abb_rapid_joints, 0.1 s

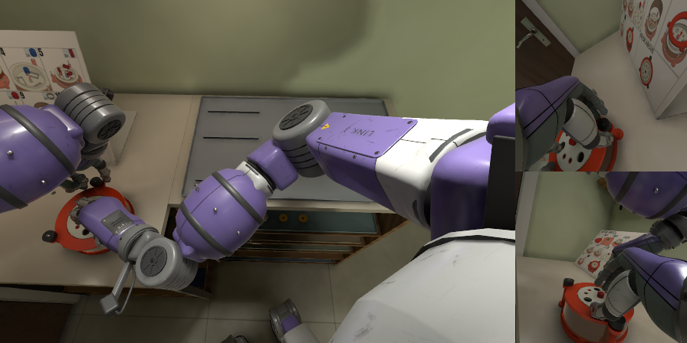R joints 74 10 -109 103 -32 -71 120, 413 180 73, 44 51 -74, 81 14 58, 29, tips 15 26 124, 24 70 126, 7 70 125, -10 40 66. L joints 89 25 -87 86 43 -109 134, 524 159 69, 1 1 -100, -26 -96 -1, 31, tips 15 -24 125, 24 -70 126, 7 -70 125, -10 -40 66. Torso joints 464. Base. Head -29 60. Camera 129 -33 534, 44 -25 -86, -49 -87 0
T_ROB_R: MoveAbsJ [74.4,10.1,-108.7,102.7,-32.1,-71.3,119.7], vmax, fine, tool0;
T_ROB_R: g_MoveTo 28.7;
T_ROB_R: Set_thumb [15.4,26.3,123.5];
T_ROB_R: Set_index [23.9,70.1,125.8];
T_ROB_R: Set_middle [6.5,69.8,125.2];
T_ROB_R: Set_ring [-10.1,40.1,66.0];
T_ROB_L: MoveAbsJ [88.7,25.0,-87.2,86.1,42.9,-109.0,134.5], vmax, fine, tool0;
T_ROB_L: g_MoveTo 31.1;
T_ROB_L: Set_thumb [15.4,-23.6,124.8];
T_ROB_L: Set_index [23.6,-69.8,125.6];
T_ROB_L: Set_middle [6.6,-69.5,125.0];
T_ROB_L: Set_ring [-9.8,-40.3,65.9];
Set_torso [463.6];
Set_base [0.0,0.0,0.0];
Set_head [-29.2,59.6];

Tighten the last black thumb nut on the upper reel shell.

T_ROB_R: MoveAbsJ [73.9,9.9,-109.2,101.6,-32.2,-70.8,120.1], vmax, fine, tool0;
T_ROB_R: g_MoveTo 56.5;
T_ROB_R: Set_thumb [8.4,-1.3,123.6];
T_ROB_R: Set_index [24.5,69.5,126.0];
T_ROB_R: Set_ring [-10.0,40.1,66.1];
T_ROB_L: MoveAbsJ [88.8,25.0,-87.3,86.1,43.0,-109.0,134.3], vmax, fine, tool0;
T_ROB_L: g_MoveTo 19.5;
T_ROB_L: Set_thumb [15.4,-30.6,124.8];
T_ROB_L: Set_index [23.6,-63.8,125.6];
T_ROB_L: Set_middle [6.6,-64.5,126.0];
T_ROB_L: Set_ring [-9.8,-40.3,66.0];
Set_base [0.1,0.1,0.0];
Set_head [-29.3,59.6];
